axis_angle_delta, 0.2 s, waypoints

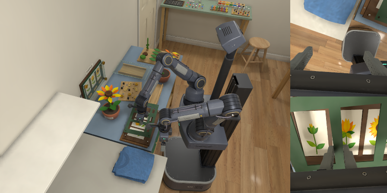R 455 56 76, 0 -1 -100, -20 -98 1, 19. L 322 321 253, 0 0 -100, 0 -100 0, 110. Base. Camera 418 1011 1335, 1 -69 -72, -100 -4 2

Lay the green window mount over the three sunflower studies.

right position: -0.2 2.6 -1.7; rotation: 0.10 -0.08 -0.99 3.0; gripper: 1.2
left position: 0.0 -0.1 0.0
base: 0.1 0.0 0.0
